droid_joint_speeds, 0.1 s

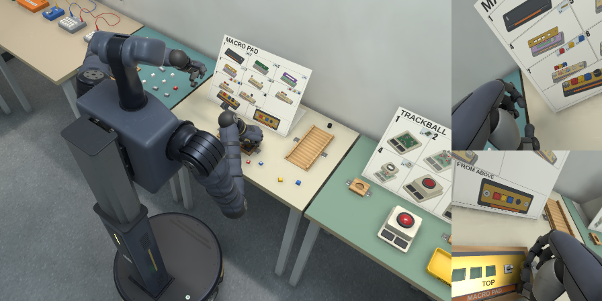R joints 9 13 -33 120 -19 -106 62, 445 -157 21, 0 0 -100, 81 -58 0, 4, tips 18 33 106, 18 60 108, 7 44 64, -10 41 57, -22 41 52. L joints 71 50 -84 116 39 -79 79, 536 189 113, 1 0 -100, -99 -15 -1, 17, tips 17 -24 106, 17 -70 108, 6 -43 74, -10 -40 66, -21 -39 59. Torso joints 697. Base. Camera -413 -671 1236, 50 37 -78, 59 -80 -1

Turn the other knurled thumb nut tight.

[-0.05, 0.44, 0.03, 0.21, 0.69, 0.51, -0.52, 0.97, -0.005, -0.030, 0.009, -0.005, 0.026, 0.010, 0.000, 0.000, 0.000, 0.000, 0.000, 0.000, -0.003, 0.000, 0.010, -0.01, -0.01, 0.00, -0.01, -0.01, 0.00, 0.00, 0.82, 0.000, 0.000, 0.000, 0.000, 0.000, 0.000, 0.000, 0.000, 0.000, 0.000, 0.000, 0.000, 0.000, 0.000, 0.000, 0.004, 0.000, 0.000, 0.00]
